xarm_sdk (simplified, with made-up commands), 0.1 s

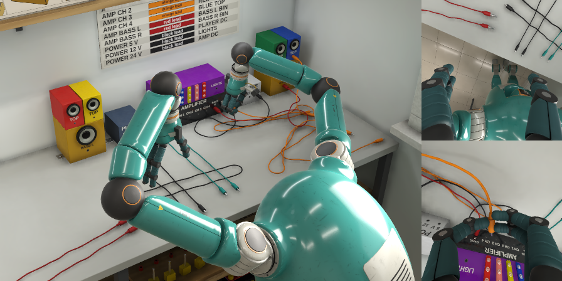R 543 -389 94, 14 -6 -99, -4 100 -7, 3, tips 0 -12 129, 12 8 130, -12 10 131. L 372 167 258, 0 0 -100, 0 -100 0, 126, tips 0 75 145, 12 -74 147, -12 -74 147. Base. Camera -484 1177 1231, 48 -67 -56, -81 -59 2
right.set_servo_cartesian([542.8, -388.9, 93.5, -176.1, 7.9, -177.3])
right.set_gripper_position(23)
right.move_thumb(0.0, -11.8, 128.6)
right.move_index(11.5, 7.8, 129.7)
right.move_middle(-11.5, 9.7, 130.5)
left.set_servo_cartesian([372.3, 166.7, 257.9, -180.0, 0.0, 0.0])
left.set_gripper_position(850)
left.move_thumb(0.0, 75.1, 145.4)
left.move_index(11.5, -74.0, 146.6)
left.move_middle(-11.5, -74.0, 146.6)
base.move(0.0, 0.0, 0.0)

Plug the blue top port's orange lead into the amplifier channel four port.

right.set_servo_cartesian([571.8, -383.1, 77.7, -173.5, 6.8, -192.3])
right.set_gripper_position(0)
right.move_thumb(0.0, 0.4, 120.2)
right.move_index(11.5, -1.9, 123.9)
right.move_middle(-11.5, -2.1, 124.1)
left.set_servo_cartesian([372.2, 166.6, 257.8, -180.0, 0.0, 0.0])
base.move(0.0, -0.1, 0.0)
